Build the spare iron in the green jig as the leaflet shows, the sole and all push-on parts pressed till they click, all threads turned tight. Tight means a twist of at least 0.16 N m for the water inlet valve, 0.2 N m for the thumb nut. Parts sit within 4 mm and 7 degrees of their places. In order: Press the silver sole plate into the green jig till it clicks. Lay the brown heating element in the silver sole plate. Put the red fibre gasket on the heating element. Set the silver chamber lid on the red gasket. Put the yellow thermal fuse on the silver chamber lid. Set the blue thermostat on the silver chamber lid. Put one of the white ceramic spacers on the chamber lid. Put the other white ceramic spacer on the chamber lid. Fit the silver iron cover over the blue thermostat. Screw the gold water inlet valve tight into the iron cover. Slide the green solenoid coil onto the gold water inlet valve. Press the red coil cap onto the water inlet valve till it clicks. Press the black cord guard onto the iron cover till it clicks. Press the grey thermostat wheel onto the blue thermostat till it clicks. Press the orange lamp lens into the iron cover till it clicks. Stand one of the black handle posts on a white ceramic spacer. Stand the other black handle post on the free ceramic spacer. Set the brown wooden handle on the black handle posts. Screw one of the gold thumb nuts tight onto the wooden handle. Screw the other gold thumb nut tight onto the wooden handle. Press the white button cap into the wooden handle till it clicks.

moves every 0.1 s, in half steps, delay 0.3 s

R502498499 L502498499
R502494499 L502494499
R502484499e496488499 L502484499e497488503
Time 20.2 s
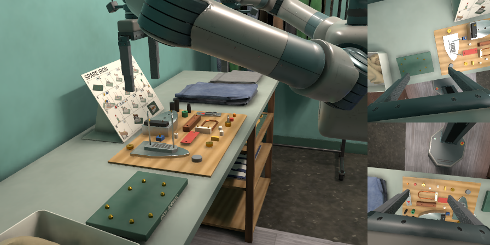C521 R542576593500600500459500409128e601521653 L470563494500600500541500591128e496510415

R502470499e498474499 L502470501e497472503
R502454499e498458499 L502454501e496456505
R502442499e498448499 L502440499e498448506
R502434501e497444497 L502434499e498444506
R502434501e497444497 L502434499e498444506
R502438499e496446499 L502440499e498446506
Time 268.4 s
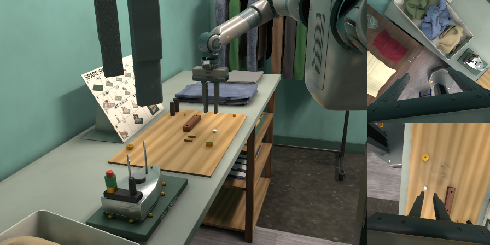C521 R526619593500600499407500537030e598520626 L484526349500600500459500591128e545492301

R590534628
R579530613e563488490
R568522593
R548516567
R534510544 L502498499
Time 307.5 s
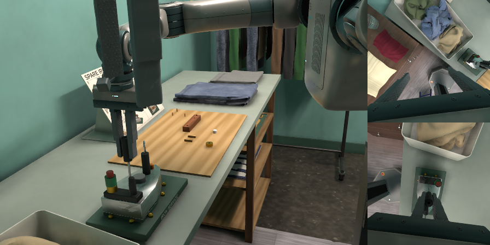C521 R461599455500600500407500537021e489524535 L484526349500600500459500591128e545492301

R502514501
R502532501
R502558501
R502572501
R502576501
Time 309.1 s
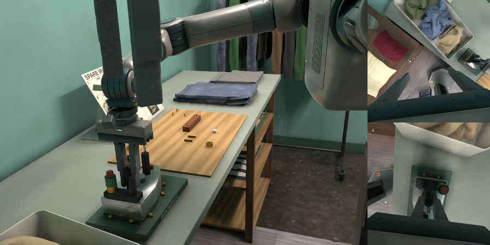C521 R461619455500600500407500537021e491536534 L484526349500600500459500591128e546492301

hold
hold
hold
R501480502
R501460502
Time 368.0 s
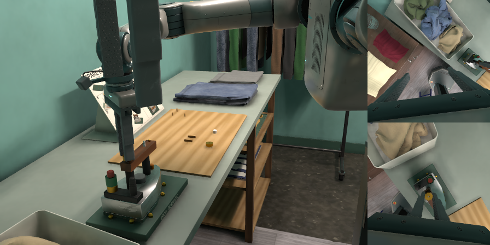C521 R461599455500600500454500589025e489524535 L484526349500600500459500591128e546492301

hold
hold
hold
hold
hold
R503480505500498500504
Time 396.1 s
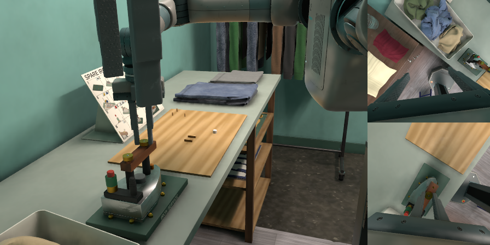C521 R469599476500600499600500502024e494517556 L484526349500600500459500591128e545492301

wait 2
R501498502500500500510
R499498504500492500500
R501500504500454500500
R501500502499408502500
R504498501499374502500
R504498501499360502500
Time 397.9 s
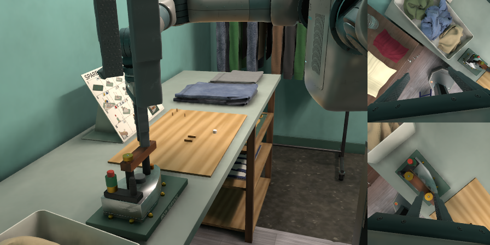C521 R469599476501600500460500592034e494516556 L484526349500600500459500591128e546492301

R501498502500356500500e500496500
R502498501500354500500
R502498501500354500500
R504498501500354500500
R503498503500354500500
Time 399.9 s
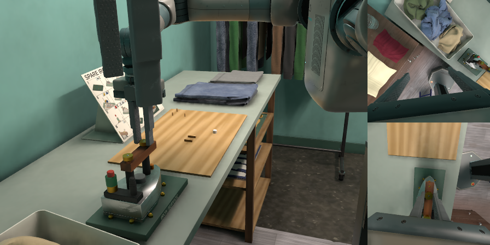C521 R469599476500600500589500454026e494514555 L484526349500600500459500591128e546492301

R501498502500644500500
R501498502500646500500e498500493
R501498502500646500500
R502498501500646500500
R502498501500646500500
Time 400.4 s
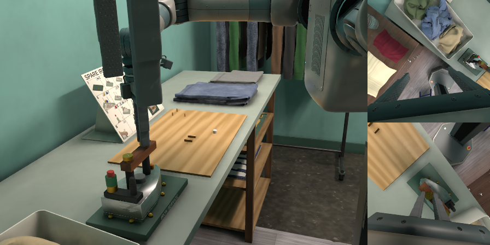C521 R469599476500600500514500401026e494515556 L484526349500600500459500591128e545492301

R502498501500646500500
R502498501501646498500e499502498
R502498501501646498500
R502498499500646500500
R501498498500646500500
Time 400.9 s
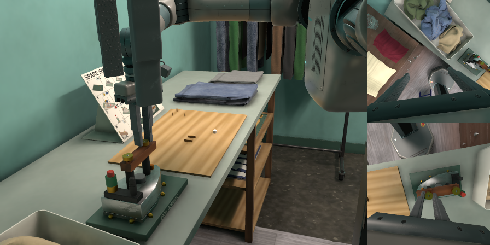C521 R469599476500600500422500438026e494515556 L484526349500600500459500591128e546492301

R501498498500646500500e499502498
R501498498498646499500
R499498498498646501500
R499498498499646502500
R498498499499646502500e499502498
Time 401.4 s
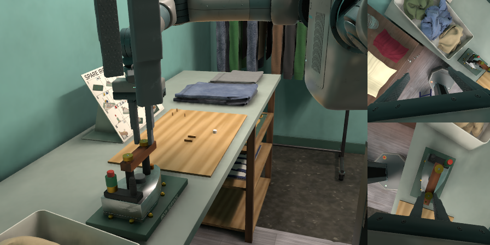C521 R470599476500600500404500527026e494516556 L484526349500600500459500591128e546492301

R498498499499646502500
R498498499499646502500
R498498499499646502500e499502498
R498498501500646500500
R498498501500646500500
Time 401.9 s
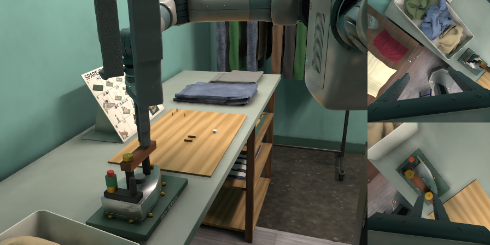C521 R470599476501600500475500597026e494516556 L484526349500600500459500591128e546492301

R498498501500646500500
R498498501502646501500e499498498
R498498501502646501500
R497498503502638501500
R499498504502600501500
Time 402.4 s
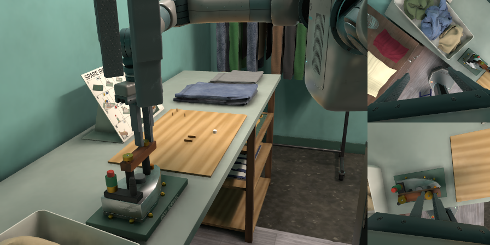C521 R470599476501600499571500570026e495517556 L484526349500600500459500591128e546492301

hold
R499498504
hold
hold
hold
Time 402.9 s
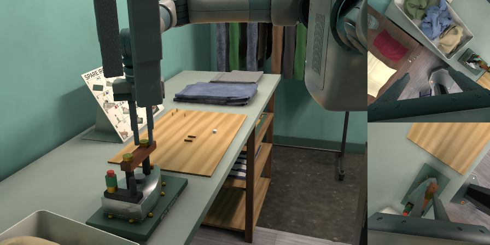C521 R469599476500600500600500504026e494517556 L484526349500600500459500591128e546492301

R499496504500500500510
R499496504500494500509
R501496502500456500500
R504496501500410500500
R504496501499376502500
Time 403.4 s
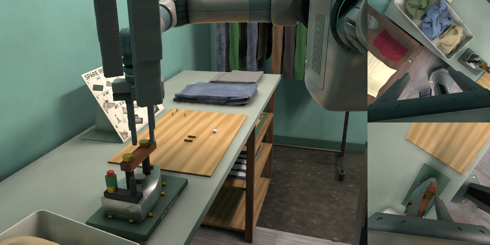C521 R469599476500600500600500503035e495517556 L484526349500600500459500591128e546492301

R504498501499360502500e497494495
R504498501499356502500
R504498501500356500500
R502498501500356500500
R501498502500356500500
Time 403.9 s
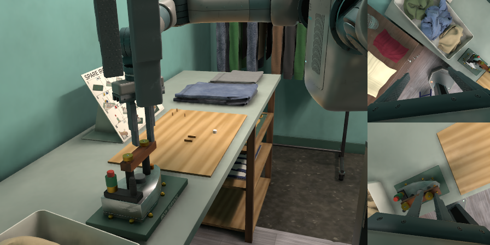C521 R469598476500600500575500566035e494517556 L484526349500600500459500591128e546492301

R501498502499354502500
R501498502499354502500e501496498
R501498502499356502500
R501498502500356500500
R502498501500356500500
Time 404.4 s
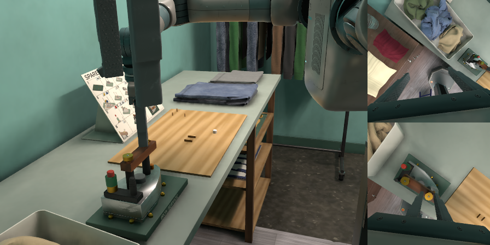C521 R469599476500600500471500596035e494516556 L484526349500600500459500591128e546492301

R502498501500354500500
R504498501498354499500e500498500
R504498501498356499500
R503498503500356500500
R501500502499356502500
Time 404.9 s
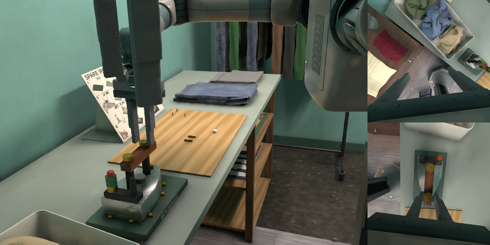C521 R469598476500600500406500533035e494516556 L484526349500600500459500591128e546492301

R501500502499354502500
R501498502500356500500e498496493
R501498502500356500500
R502498501500362500486
R504498501500400500500
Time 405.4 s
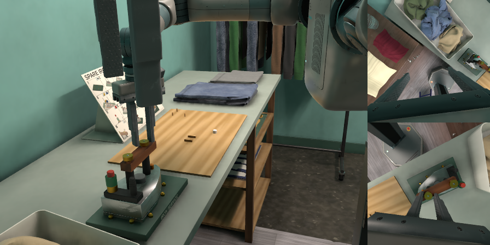C521 R469599476500600500431500428035e494515556 L484526349500600500459500591128e546492301

R502498501499450502500
R502498501500520500500
R502498501500576500495
R502498501500612500500
R502498501500626500500e501498498
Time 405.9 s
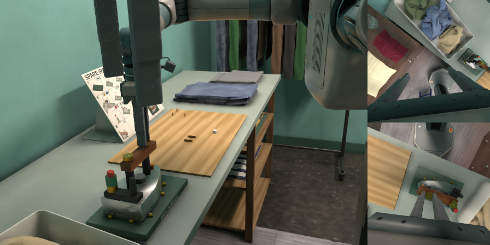C521 R469598476500600500482500402025e494515556 L484526349500600500459500591128e546492301

R502498501500630500500
R502498501500630500500
R500498500500632500500
R500498500500632500500
R501498498500632500500
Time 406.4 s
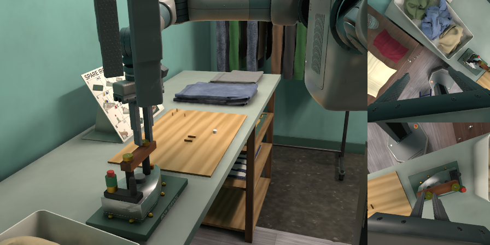C521 R469599476500600500415500447025e494515556 L484526349500600500459500591128e546492301

R501498498500632500500e500502500
R501498498500632500500
R500500500499632502500
R498500499499632502500
R498500499499632502500
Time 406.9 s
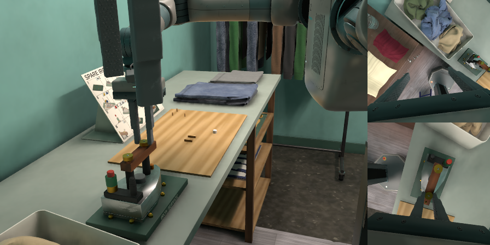C521 R470599476501600500407500537025e494515556 L484526349500600500459500591128e546492301

R498500499499632502500e498504499
R498500499499632502500
R498500499499632502500
R498500499499630502500
R498500501499616502500e499500498
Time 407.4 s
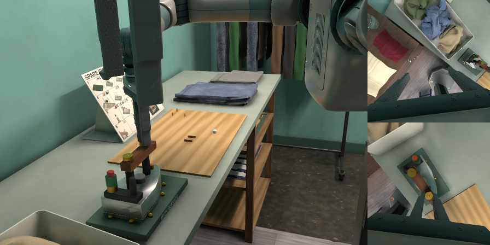C521 R470599476501600500474500597025e494516556 L484526349500600500459500591128e546492301

R498500501500600500500
R498500501500588500500
R498500501500578500500
R498500501501556502500
R498500501501532502500
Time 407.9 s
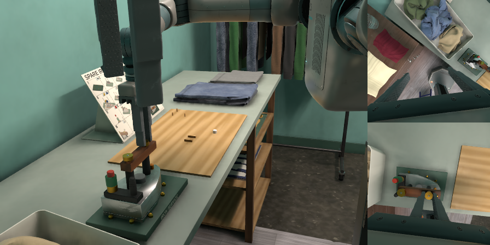C521 R470599476501600499550500586025e494516556 L484526349500600500459500591128e546492301

hold
hold
hold
hold
R498500501499504502490
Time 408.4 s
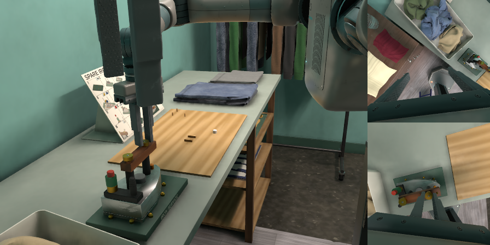C521 R470599476501600500569499572025e494517556 L484526349500600500459500591128e546492301

R498500501499506502500
R498500501499514502500
R498500501499524502500
R498500501499532502500
R499500502499534502500
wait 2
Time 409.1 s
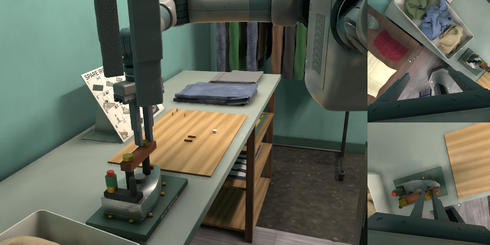C521 R470599476501600500575499567024e494517556 L484526349500600500459500591128e546492301

R499500502499508502500
hold
hold
hold
R501498502500500500500
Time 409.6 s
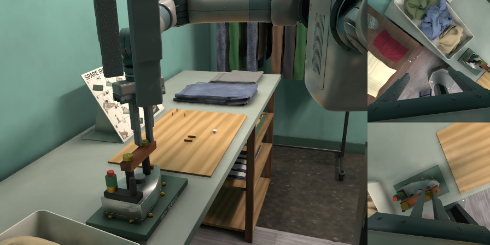C521 R470599476500600500582500557024e494517556 L484526349500600500459500591128e546492301

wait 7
R501498502500500500514
hold
hold
R504498501
hold
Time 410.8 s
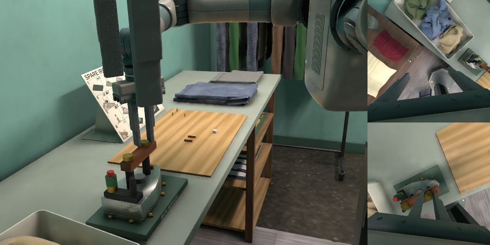C521 R469599476501600500582499557038e494517556 L484526349500600500459500591128e546492301

hold
hold
R501496502500500500494
R501484504499502502500
R500468506
R505460518499498502500
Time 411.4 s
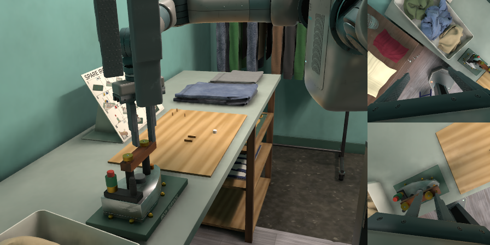C521 R470599476501600500582499557036e494517556 L484526349500600500459500591128e546492301

R512462532500494500500
R522478558498488499500
R530496581498482499500
R541512609500476500500
R550524628500470500500
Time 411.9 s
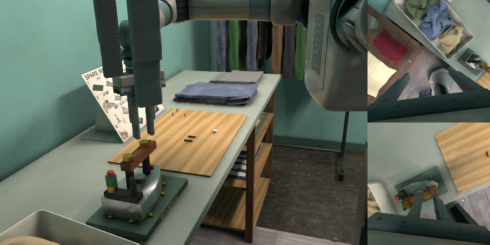C521 R470593478500600500582500558032e495514558 L484526349500600500459500591128e546492301

R557534640500462500500e576514618
R563542643500458500500e587516623
R564548644500454500500e597518617
R567550641500454500500
R570554639502452501500
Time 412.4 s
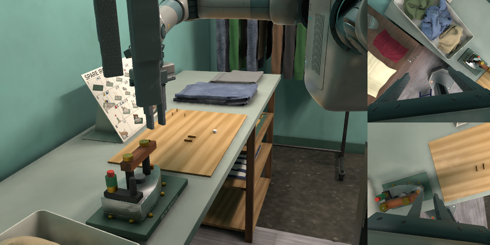C521 R479597502500600499568501574032e510516584 L484526349500600500459500591128e546493301

R572554640502452501500
R572554638502450501500e624520592
R575554636500450500500e632512586
R577554635500452500500e637510577
R582554634500454500500e641508567
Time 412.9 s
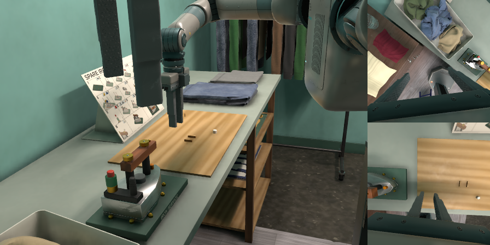C521 R493608531499600499539501592032e535520607 L484526349500600500459500591128e546492301

R582554632502456501500
R583552628502458501500
R584552624502464501500
R582550618500468500500
R572542602500476500500
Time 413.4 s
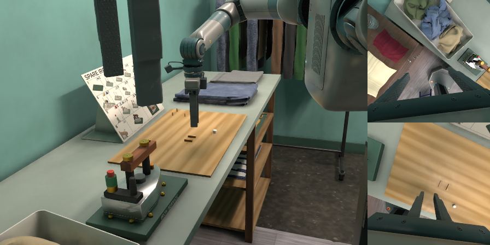C521 R509619559499600499506501600032e564522621 L484526349500600500459500591128e546492301

R560534583500484500500
R544524560
R531516539
R517508521502498501500
hold
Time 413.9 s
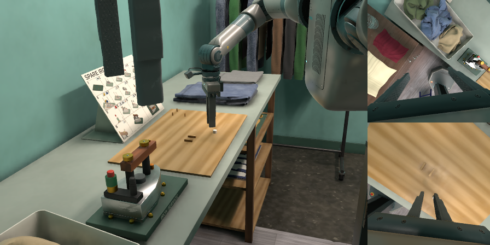C521 R523628579499600499488501599032e585523625 L484526349500600500459500591128e546492301

hold
R502498501
hold
hold
hold
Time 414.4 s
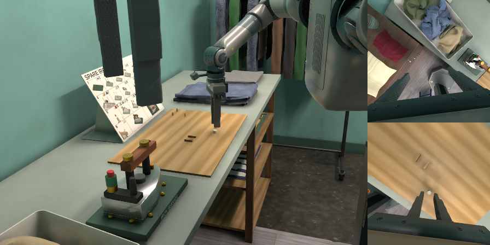C521 R527630584499600500486500599032e590522625 L484526349500600500459500591128e545492301

hold
R501498498
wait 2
R501510498
R501522498501500498500
R501534498
R501536498
R500532500
R502524501
hold
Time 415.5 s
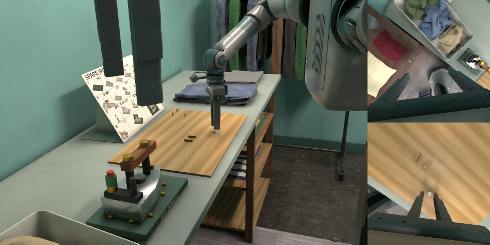C521 R527634584500600500486500599032e587524625 L484526349500600500459500591128e545492301

R502506499
hold
R502500501500500500468
hold
hold
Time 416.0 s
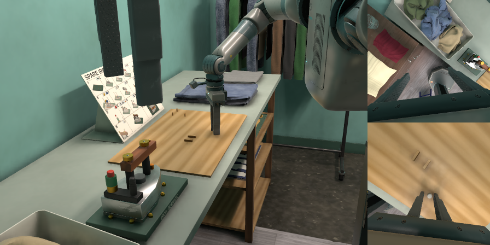C521 R526638584500600500486500599032e585525625 L484526349500600500459500591128e545492301

hold
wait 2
R502484499
R501470498
R496450493500498500500
R490438483500494500500
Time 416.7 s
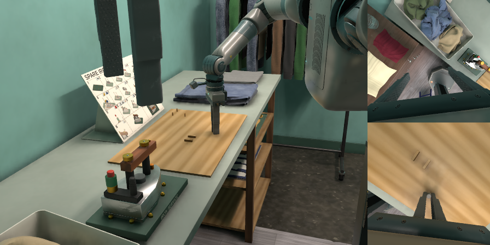C521 R526638584500600500486500599015e585524625 L484526349500600500459500591128e545492301

R478438461500490500500e475486499
R463444436500484500500
R444448408500474500500
R430450386500466500500
R424448369500460500500
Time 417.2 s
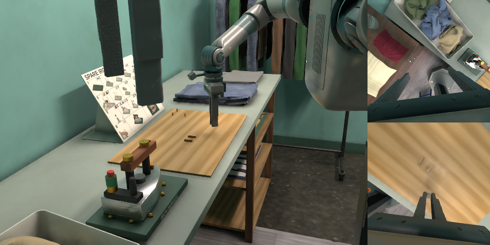C521 R523627579500600500481500598015e584522625 L484526349500600500459500591128e545492301

R421446363500456500500e341490453
R424446359500452500500e336484439
R424446359500450500500e339476429
R427446358500448500500
R427446358498448499500
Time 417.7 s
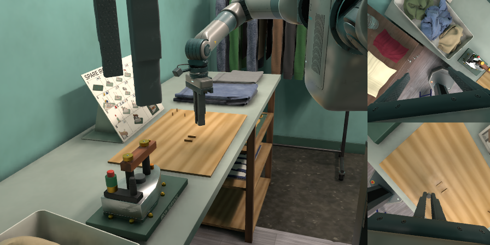C521 R507616553500600500455500589015e555521618 L484526349500600500459500591128e545492301

R427446356498448501500
R429446356498448501500e370470390
R431444357499450502500e380466386
R434444356499454502500e388466378
R436448356500458500500e399470375
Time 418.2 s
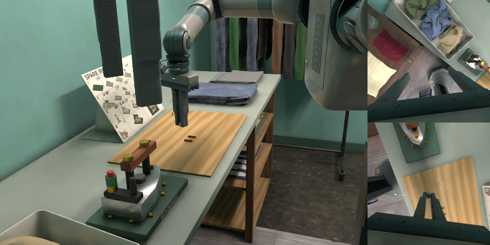C521 R491606524500600500425500566015e524516599 L484526349500600500459500591128e546492301

R440452361498464499500
R448462378498472499500
R457472397498480501500
R469484425
R480494451499494502500
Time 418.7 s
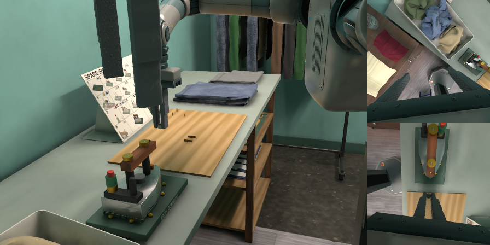C521 R479596497501600501410501543015e506510578 L484526349500600500459500591128e546492301

R490498475
hold
hold
hold
hold
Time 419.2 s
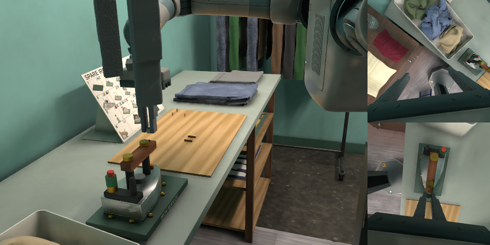C521 R473594484500600500407500537015e498510563 L484526349500600500459500591128e546492301

hold
hold
R503498505
hold
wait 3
R501508498
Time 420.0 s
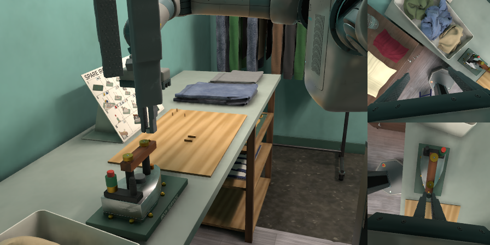C521 R473594484500600500407500537015e498510564 L484526349500600500459500591128e546492301

R499518496
R499522496
R501518498498500501500
R502514501
R501514502
R501514502
